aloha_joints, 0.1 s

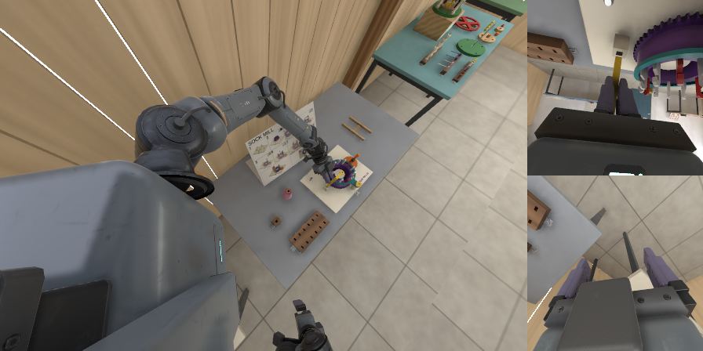R joints -29 7 -12 132 1 -103 13, 254 -197 220, 0 0 -100, 0 -100 0, 94. L joints 55 47 -107 61 -5 26 58, 553 307 115, 38 -59 -71, 84 55 0, 11. Torso joints 666. Base. Head 80 68. Camera 170 56 954, 6 37 -93, 98 -17 0
[0.967, 0.828, -1.866, 1.070, -0.090, 0.446, 1.011, 0.11, -0.501, 0.123, -0.209, 2.312, 0.023, -1.797, 0.219, 1.00, 0.666, 0.000, 0.000, 0.000, 1.397, 1.188]

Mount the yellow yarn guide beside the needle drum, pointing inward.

[0.957, 0.824, -1.860, 1.060, -0.081, 0.451, 1.013, 0.00, -0.502, 0.123, -0.209, 2.312, 0.023, -1.797, 0.219, 1.00, 0.666, 0.000, 0.000, 0.000, 1.396, 1.188]
